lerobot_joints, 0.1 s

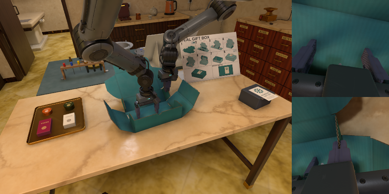R joints 34 34 -83 93 -56 -51 152, 324 -152 886, 11 -5 -99, -36 -93 1, 3. L joints 42 6 -103 63 -50 -34 118, 314 10 815, 0 0 -100, -36 -93 0, 94. Torso joints 672. Base. Camera -209 485 1402, 61 -55 -57, -69 -72 -4
{"right_j1.pos": 33.9, "right_j2.pos": 34.1, "right_j3.pos": -82.8, "right_j4.pos": 93.1, "right_j5.pos": -55.9, "right_j6.pos": -51.0, "right_j7.pos": 151.5, "right_grip.pos": 3, "left_j1.pos": 42.0, "left_j2.pos": 6.2, "left_j3.pos": -102.6, "left_j4.pos": 62.8, "left_j5.pos": -49.8, "left_j6.pos": -33.6, "left_j7.pos": 118.3, "left_grip.pos": 100, "t1.pos": 672.2, "forward.pos": 0.0, "left.pos": 0.0, "turn_left.pos": 0.0}

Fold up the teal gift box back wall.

{"right_j1.pos": 31.8, "right_j2.pos": 34.0, "right_j3.pos": -86.4, "right_j4.pos": 96.3, "right_j5.pos": -50.1, "right_j6.pos": -57.2, "right_j7.pos": 150.3, "right_grip.pos": 3, "left_j1.pos": 41.3, "left_j2.pos": 6.1, "left_j3.pos": -103.0, "left_j4.pos": 61.5, "left_j5.pos": -48.3, "left_j6.pos": -33.1, "left_j7.pos": 117.8, "left_grip.pos": 100, "t1.pos": 671.2, "forward.pos": 0.0, "left.pos": 0.0, "turn_left.pos": 0.0}
